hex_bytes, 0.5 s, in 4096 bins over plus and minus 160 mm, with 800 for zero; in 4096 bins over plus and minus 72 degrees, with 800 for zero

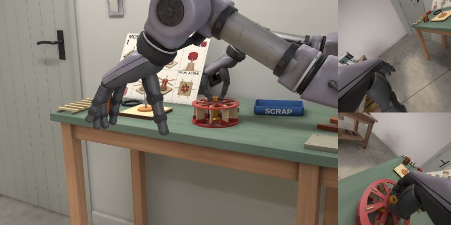R 140 288 1281, 1 100 0, -95 1 31, 18, tips 15 30 124, 22 63 125, 5 63 124, -12 43 56, -28 40 51. L -66 201 694, 0 100 0, 85 0 -53, 96, tips 15 12 123, 26 -106 124, 5 -106 125, -16 -106 122, -40 -102 103. Base. Camera 1190, -1 25 97, 100 3 0

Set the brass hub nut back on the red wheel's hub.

80180180280A807E5FF93800800800800800800800800800800800800800800800800800800800800800000800800800800800800800800800800800800800800800800800800
